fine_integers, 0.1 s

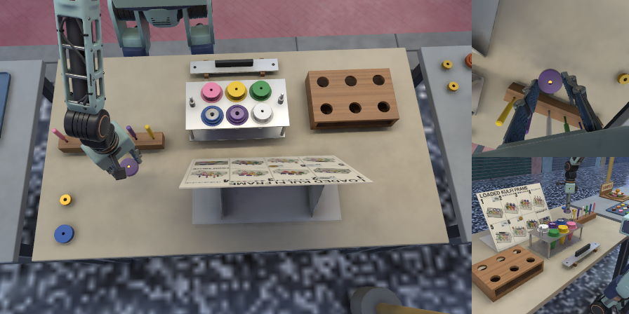R 562 -67 87, 0 0 -100, 65 -76 0, 49. Base. Camera 866 207 1022, -32 2 -95, 5 100 1
56194,-6729,8722,29458,10887,-42,4868,0,0,0

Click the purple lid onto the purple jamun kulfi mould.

55806,-1645,10122,29362,11143,-42,4015,-5,10,0
